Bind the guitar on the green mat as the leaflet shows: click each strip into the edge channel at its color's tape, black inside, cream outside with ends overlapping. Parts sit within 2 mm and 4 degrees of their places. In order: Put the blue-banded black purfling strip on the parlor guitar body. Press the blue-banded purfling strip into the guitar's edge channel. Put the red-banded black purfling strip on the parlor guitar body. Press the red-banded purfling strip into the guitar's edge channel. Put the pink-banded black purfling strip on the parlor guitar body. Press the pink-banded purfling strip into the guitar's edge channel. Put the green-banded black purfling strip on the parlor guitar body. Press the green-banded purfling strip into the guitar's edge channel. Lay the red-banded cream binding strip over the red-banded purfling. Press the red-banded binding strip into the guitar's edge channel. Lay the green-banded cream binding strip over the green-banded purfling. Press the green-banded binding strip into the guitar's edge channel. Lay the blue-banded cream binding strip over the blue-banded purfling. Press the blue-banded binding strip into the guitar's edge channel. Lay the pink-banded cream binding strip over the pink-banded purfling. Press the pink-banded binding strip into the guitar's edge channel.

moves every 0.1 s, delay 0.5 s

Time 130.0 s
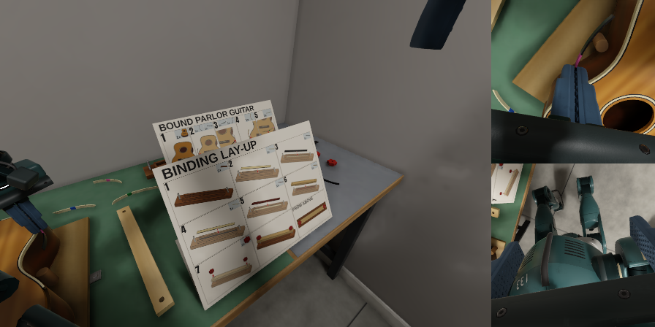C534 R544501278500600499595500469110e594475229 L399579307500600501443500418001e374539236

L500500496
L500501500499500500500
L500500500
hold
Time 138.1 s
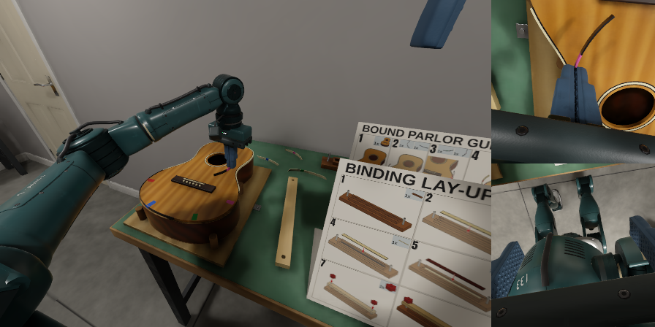C534 R544501278500600499595500469110e594475230 L495579366500600500415500553001e434545325

L515500501500504500500 B499497518
L515500501500504500500 B500497518
L515500501500503500500 B500497517
L515500501501503500500 B499497517
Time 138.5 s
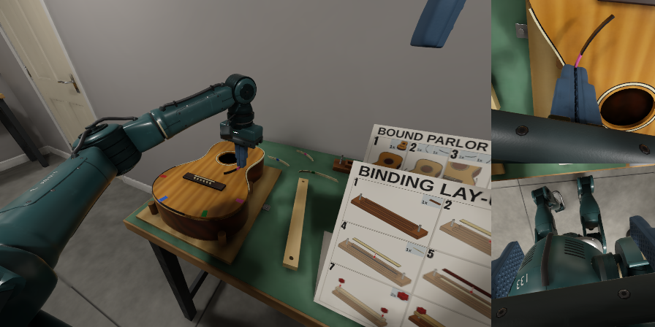C534 R544501278500600499595500469110e594475230 L502579367500600500418500557001e441543326

L514500501501503500500 B499497516
L513500500500503500500 B499497515
L512500500500503500500 B500498514
L512500500500503500500 B500498514
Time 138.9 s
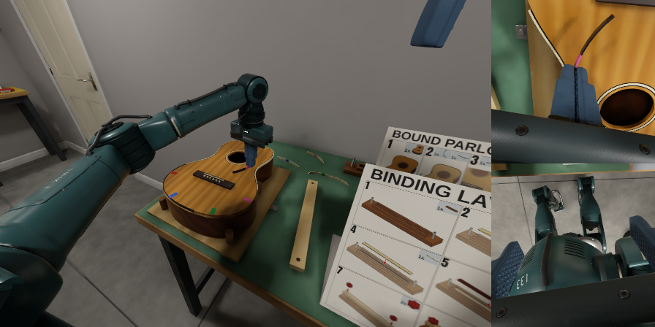C534 R544501278500600499595500469110e594475230 L509579367500600500422500562001e448543327

L511500500500502500500 B500498514
L511500499500502500500 B499498513
L510500500500502500500 B499498512
L510500500500502500500 B499498511
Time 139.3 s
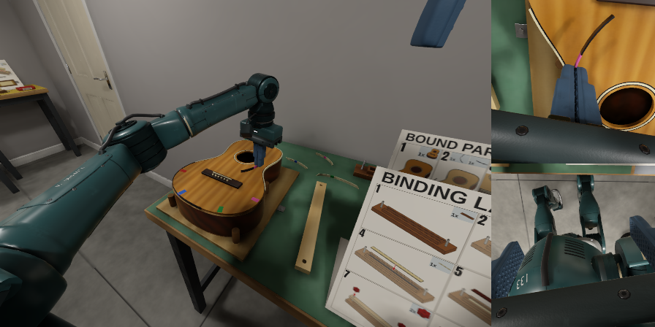C534 R544501278500600499595500469110e594475230 L515579367500600500425500566001e453542327

L509500500500502500500 B500498510
L508500499500502500500 B500498509
L507500499500502500500 B500499509
L507500499500502500500 B499499509
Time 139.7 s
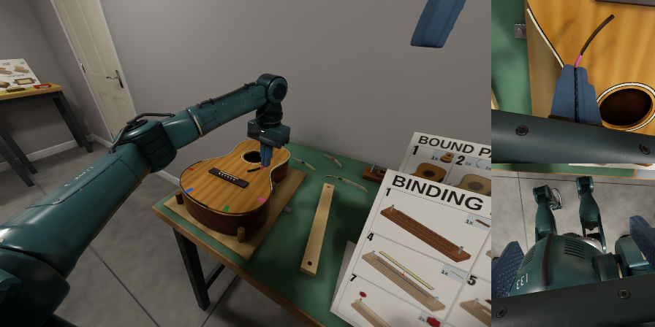C534 R544501278500600499595500469110e594475230 L519579367500600500427500568001e458542327

L506500500 B500499508
L506500500500501500500 B500499507
L506500500 B500499506
L504500500500501500500 B499499505
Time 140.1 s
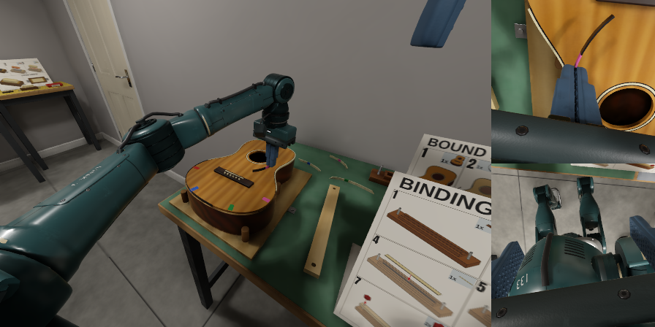C534 R544501278500600499595500469110e594475230 L523579367500600500429500570001e462541326

L503500499 B500499504
L503500499501501500500 B500499503
L503500500 B500499503
L502500500500501500500
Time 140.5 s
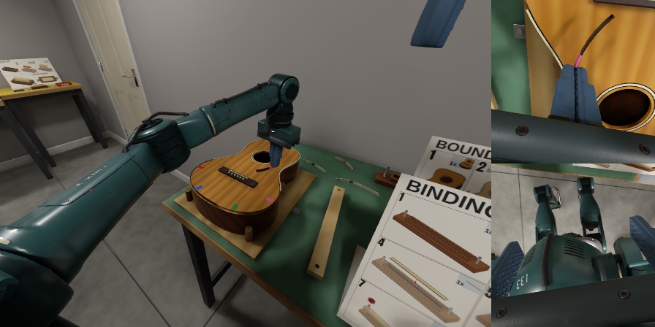C534 R544501278500600499595500469110e594475230 L526579367500600500430500572001e465541326

B500500501
L501500500
hold
hold
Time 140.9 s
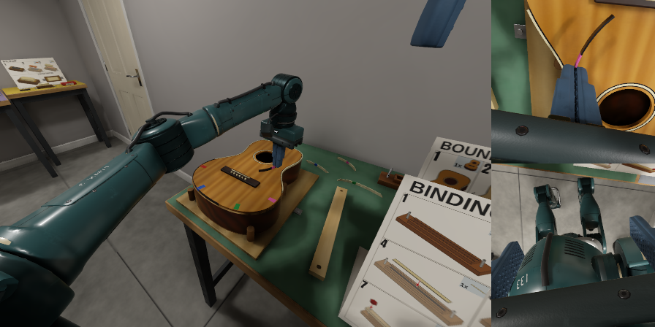C534 R544501278500600499595500469110e594475229 L527579367500600500431500573001e466541326

hold
L500500489500497500500
L499501477500494500500
L499501464500490500500
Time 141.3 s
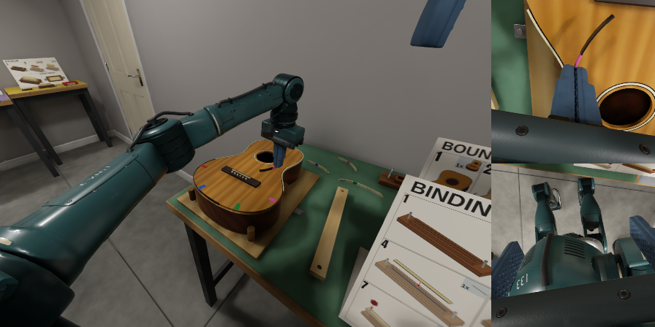C534 R544501278500600499595500469110e594475229 L528579367500600500432500573001e467541326

L499502457500488500500e478501504
L499505455499488500500e480497503
L498507460499488500500e485493501
L499511469499491500500e489499501
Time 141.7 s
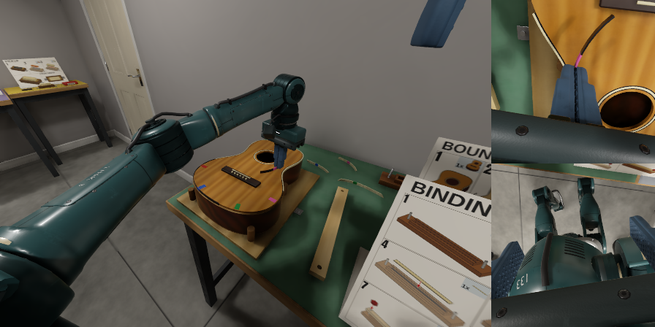C534 R544501278500600499595500469110e594475229 L528579362500600500429500570001e464542326

L499513480499495500500
L500510489
hold
hold
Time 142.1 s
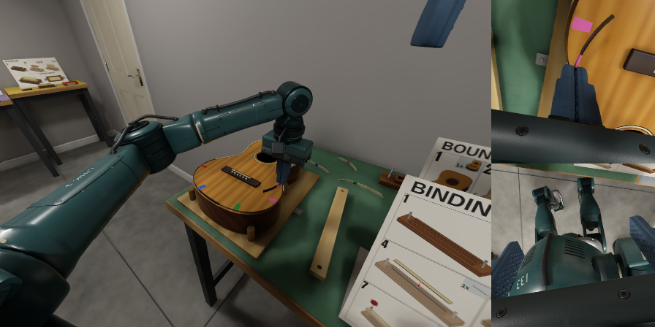C534 R544501278500600499595500469110e594475230 L527581344500600501418499557001e455542327

hold
L500504504499499500500
L500507508
L499508507500499500500
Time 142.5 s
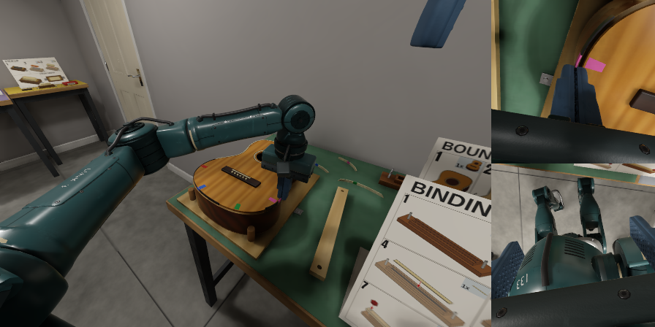C534 R544501278500600499595500469110e594475229 L527585339500600500415500553001e454543327

L499506504
L498504502
L497502502
L498501502
L499501501
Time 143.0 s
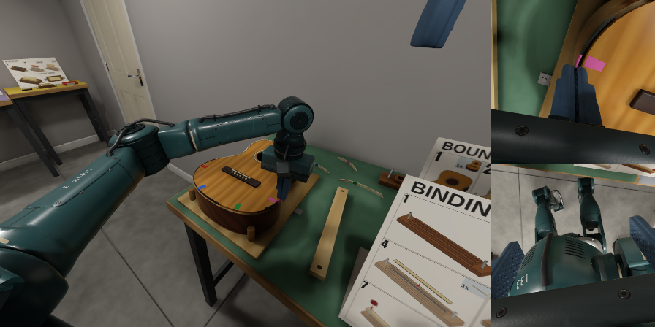C534 R544501278500600499595500469110e594475229 L527587341500600499415500552001e454545327

L500502501
L500504501
hold
hold
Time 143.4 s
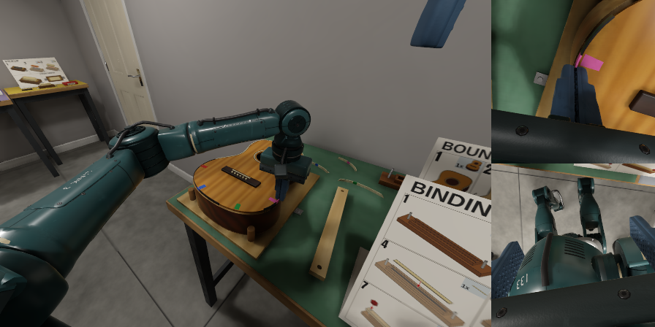C534 R544501278500600499595500469110e594475229 L526588342500600500414500552001e453545327

hold
L500500501500500500521
L500498501
L499496501
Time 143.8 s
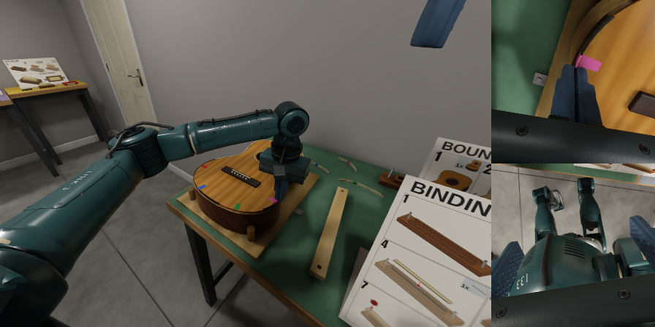C534 R544501278500600499595500469110e594475230 L526589342500600500414500552001e453545328

L497494501
L494495503
L491498505
L493502504
L497505502
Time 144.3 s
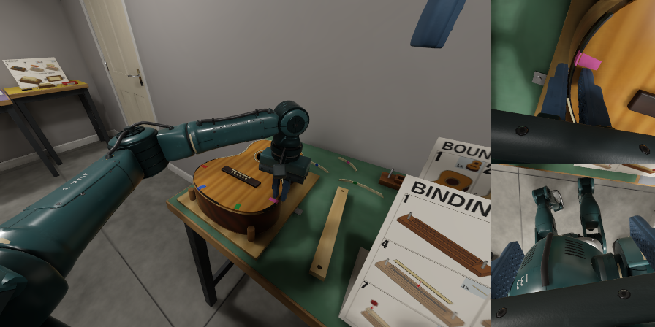C534 R544501278500600499595500469110e594475229 L526588342500600500414500552021e453545327

L500506500
L500505500
hold
hold
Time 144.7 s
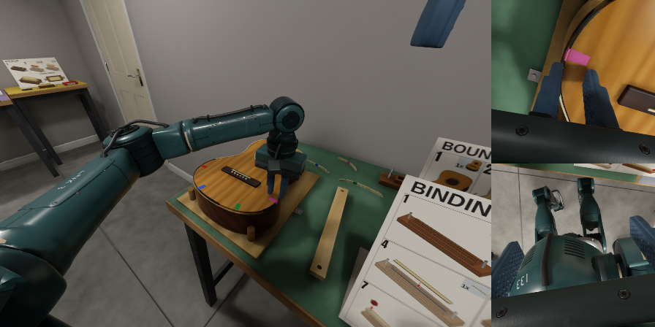C534 R544501278500600499595500469110e594475229 L523587344500600500414500552022e450545327

hold
R500498500 L500501500
R500492500e500493500 L500496500e500491500
R500485501e500484500 L500487500e500482500
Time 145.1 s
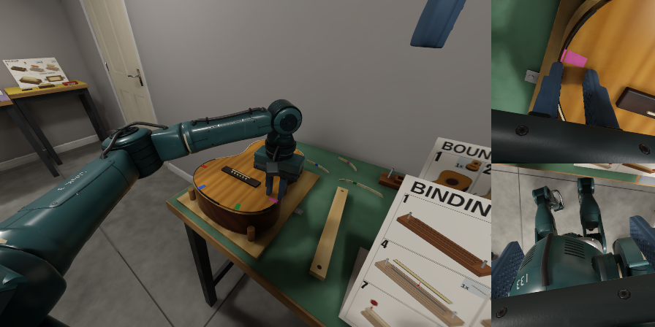C534 R544501278500600499595500469110e594475230 L523588344501600500414501552022e450546328

R500478500e500478500 L500477500e500477500
R500473500e498477501 L500473500e501476500
R500474500e498478501 L500474500e501476500
R500479500e500480500 L500478500e500479500
R500481500e501480500 L500481500e500481500
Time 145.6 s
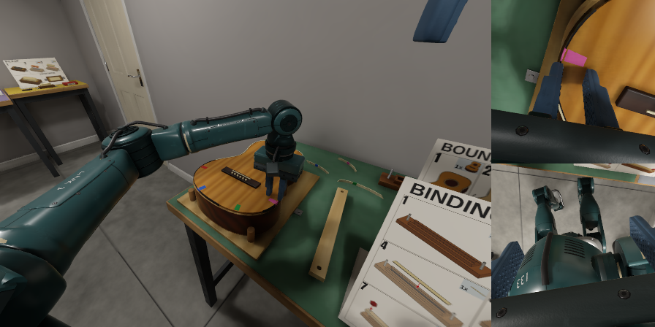C534 R544501278500600499595500469110e593476229 L523589344500600500414500552022e450546327

R500479500e500479500 L500480500e500480500
R500479500e500479500 L500479500e500479500
R500480500e500479500 L500479500e500479500
R500485500e502480499 L500484500e500481500
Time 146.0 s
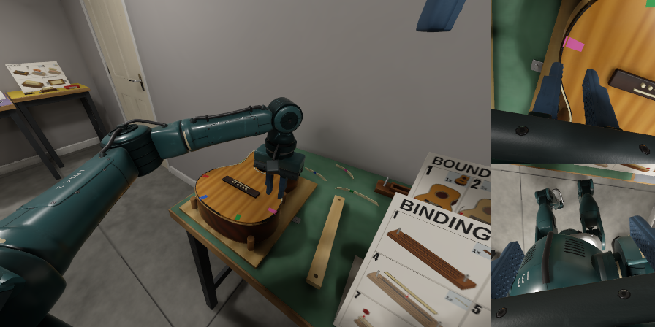C534 R544499278500600499595500470110e593474230 L523587344500600500414500552022e450544327

R500492500e503486499 L500492500e500488500
hold
hold
hold
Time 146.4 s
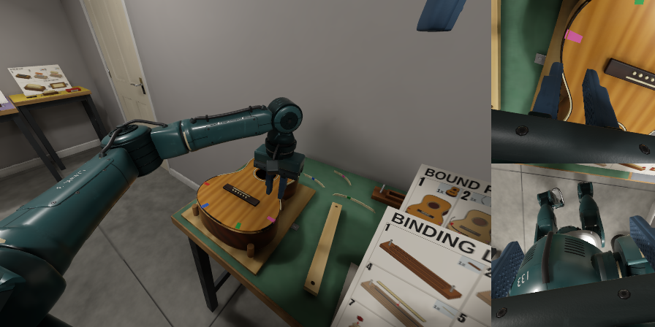C534 R544499278500600499595500470110e593474230 L523587344500600500414500552022e450544327

hold
R507513499500506500460 L497486500500511500500
R516528498500514500460e523513497 L491472500500523500500
R526541496500521500460 L478463499500534500500
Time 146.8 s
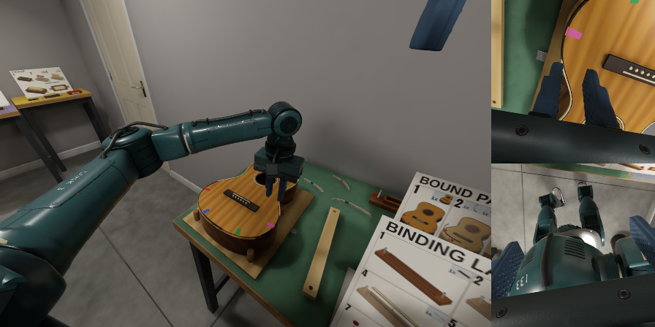C534 R544501278500600499595500469110e594475229 L523589344500600500414500552022e450545327

R532551496500525500460e538526491 L463463498500542500500e466475497
R533556495501527500460e539529489 L449469498500546500500e452473492
R533557495501528500460e538533491 L442479497500547500500e446479488
R533556495500528500460 L440489497500547500500e445492484
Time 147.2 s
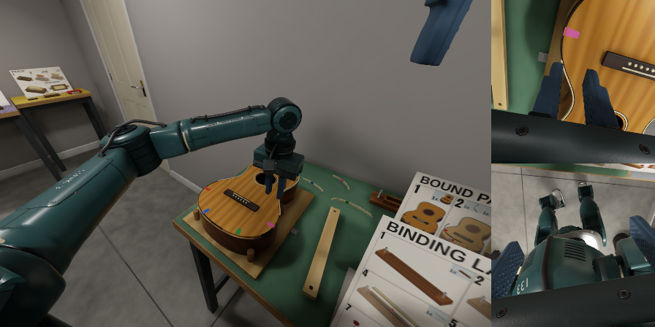C534 R548509278500600499590500457097e598477229 L520581344500600500428500569022e449543327

R535556495500528500460 L439494497499547500500e447502481
R537553492500528500466e532542484 L438497497499548500500e448507477
R539549487500528500500 L438499497500547500500e450507473
R544544481500529500500 L439501497500547501500
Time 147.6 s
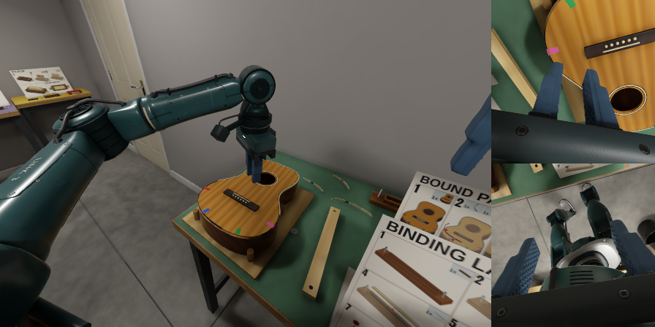C534 R561530275500600500570500429065e614489224 L502571343500600501478499598022e430533324

R547538476501531500500e522561461 L438501497500547501500
R549530470500534499500 L438503497500547500500
R549523467500534499500 L442504497500545500500
R535513474500524499500 L459504498500532501500
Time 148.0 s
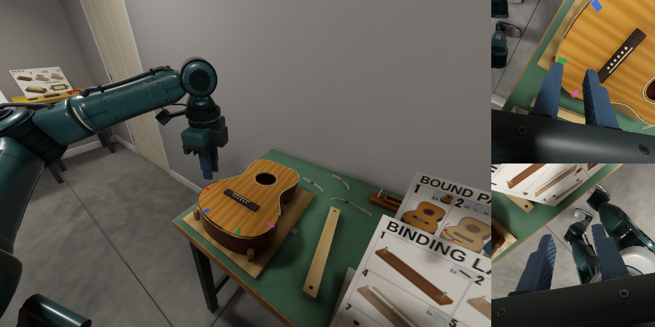C534 R576553272500600500535500406029e628506217 L476569342501600501546499589022e408535315

R522505483499515499500 L477504499500519501500
R516501489499510499500 L486504500500512500500
R514501490499509500500 L487504500500510500500
R513501489500509500500e496513488 L487503500500510500500
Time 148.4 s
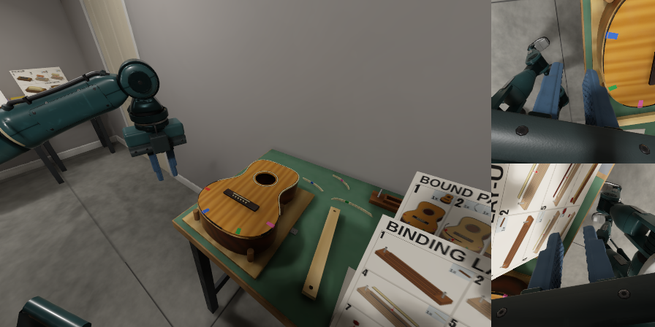C534 R596567260499600500488500401022e634534198 L450570341501600500592499540022e390539300

R514501489500509500500e495507485 L487503500500510500500
R514502489500509500500e493502483 L487503500500510500500
R516502487500511499500e492503479 L487505499500510500500
R523502481500516499500e487501471 L488509499500510500500
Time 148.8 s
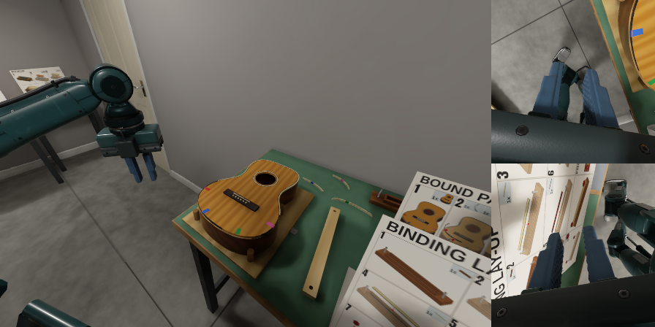C534 R604569253500600500470500405022e633545191 L442572340500600500598500518022e386540294

R529503475499520500500e483501465 L488513499500510500500
R534503471500523500500e479502464 L489512499500508500500
R540504466500528500500e475499462 L493507500500505500500
R547506461500534500500e471489461
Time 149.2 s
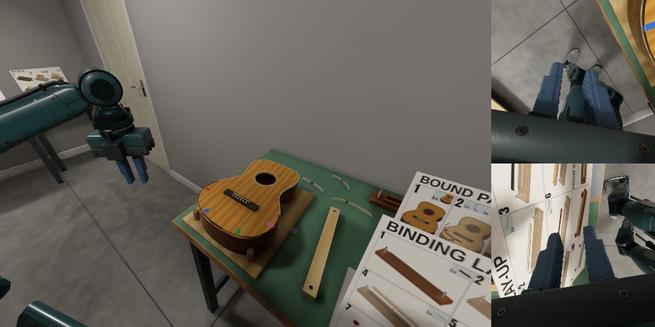C534 R610570249500600500456500410022e630548184 L436573340500600500600500503022e384540290

R551507459500536500500e470478463
R552510460500535500500e472467472
R552517465500534500500e478463481
R551526472500532499500e491474495
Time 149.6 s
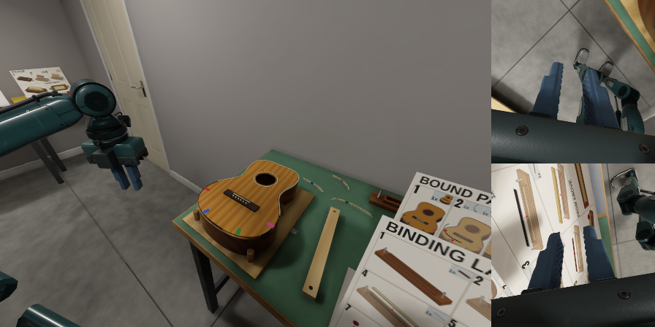C534 R625571236500600500428500431022e621549168 L432578340500600500600500491022e381541286

R549537481500529499500e503491504
R544547489500525499500e512504510
R538554498500523500500
R533558505500522500500
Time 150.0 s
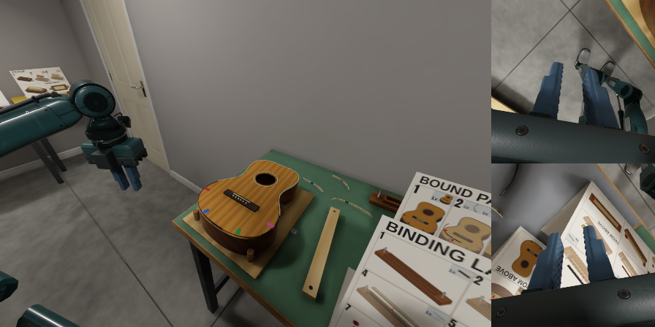C534 R647576220499600500403499476022e610536156 L432578340500600500600500491022e381541286

R527562510500519499500
R521563513501516499500e521513524
R513559514501512499500
R508551514501508500500
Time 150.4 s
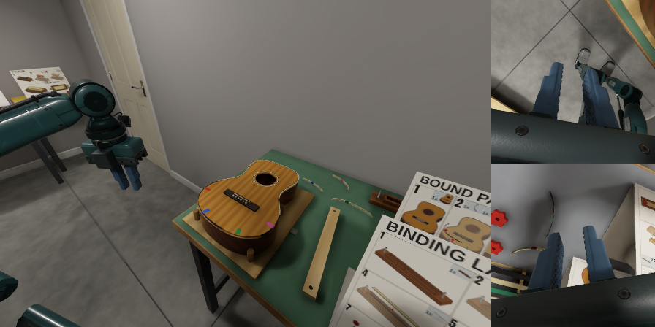C534 R665594214499600500401499515022e613535160 L432578340500600500600500491022e381541286

R503541513500505500500
R501531511500503499500
R500516506
R500505502
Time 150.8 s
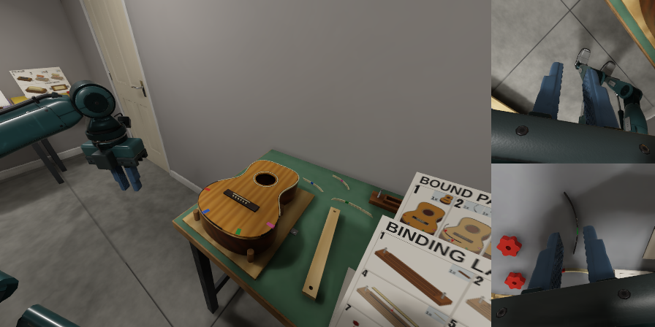C534 R675620217500600500408500539022e622539170 L432578340500600500600500491022e381541286

hold
hold
hold
hold
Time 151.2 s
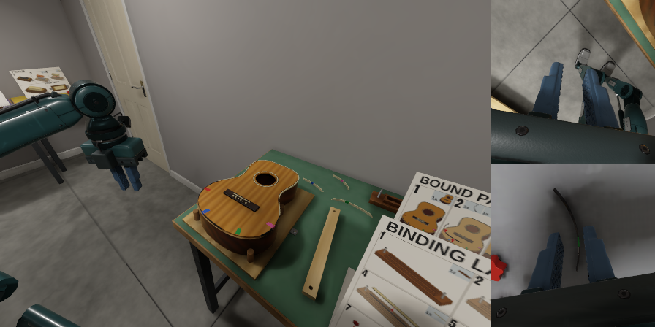C534 R676633221500600500410500543022e627541177 L432578340500600500600500491022e381541286

R500501501
R500503502
R500505503500499500500
R500506502
R500505502500499500500
R500505502
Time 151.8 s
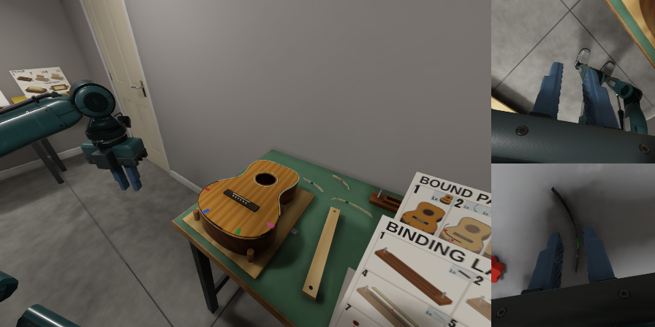C534 R676633221501600500410501543022e627541178 L432578340500600500600500491022e381541286

R500506501
R500506500
R500506500
R500506500
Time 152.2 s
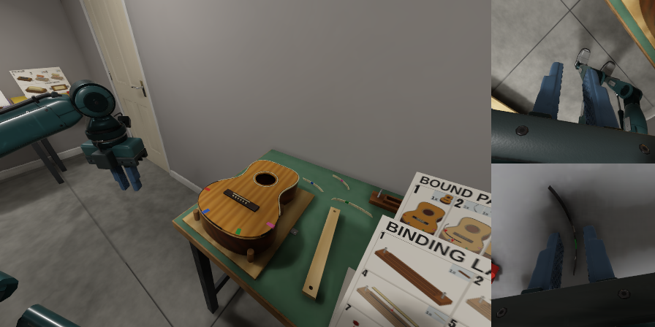C534 R676635222500600500409500542022e628541179 L432578340500600500600500491022e381541286

R500506500
R500506500
R500506500
R500506500
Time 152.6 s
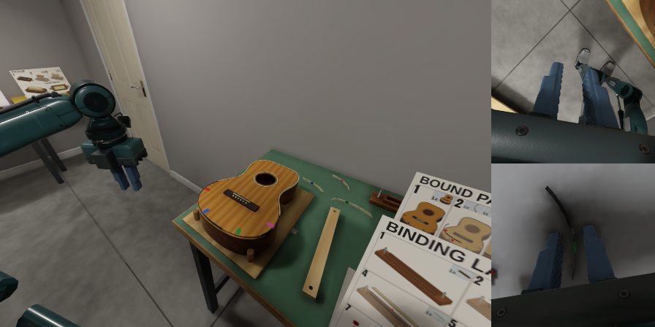C534 R676638222500600500409500542022e629542181 L432578340500600500600500491022e381541286

R500500500
hold
hold
hold
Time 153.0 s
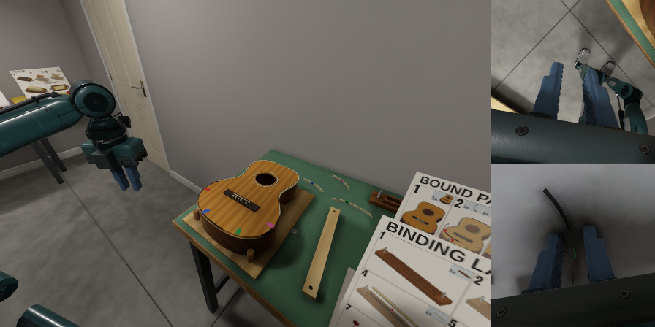C534 R676640222500600500409500542022e629542182 L432578340500600500600500491022e381541286

hold
hold
R500498500
R500497500
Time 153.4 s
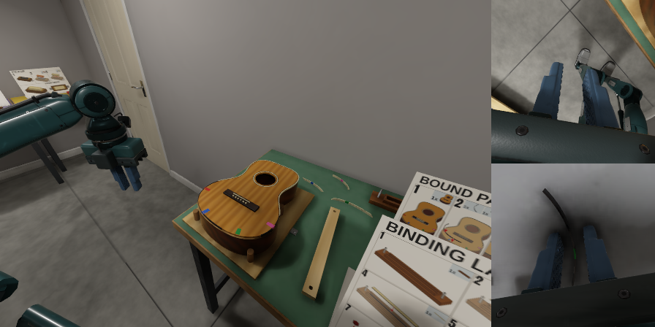C534 R676640222500600500409500542022e629542182 L432578340500600500600500491022e381541286

R500497500
hold
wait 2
R500500500500500500478
hold
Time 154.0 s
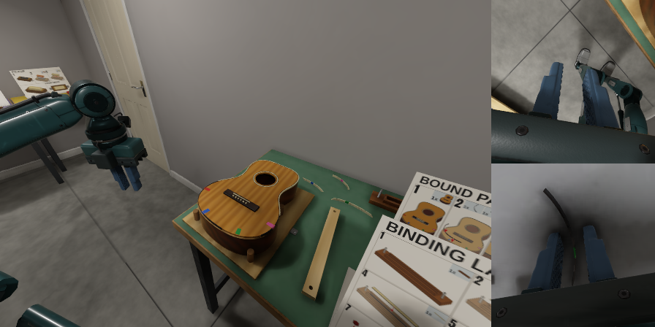C534 R676639222500600500409501542022e629542181 L432578340500600500600500491022e381541286

hold
hold
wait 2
R500495499
R500486498
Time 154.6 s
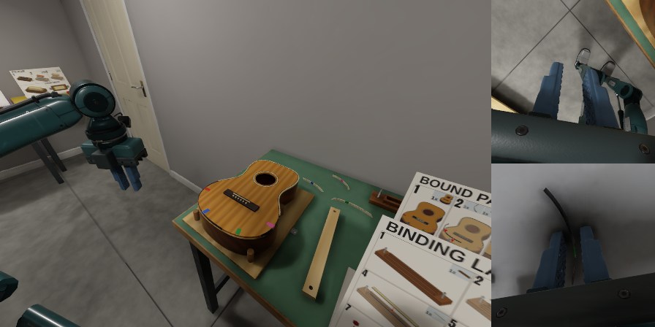C534 R676639222501600500409501542007e629542181 L432578340500600500600500491022e381541286

R499470497
R497452495
R493440493500499501500
R488437492500497501500e481494472
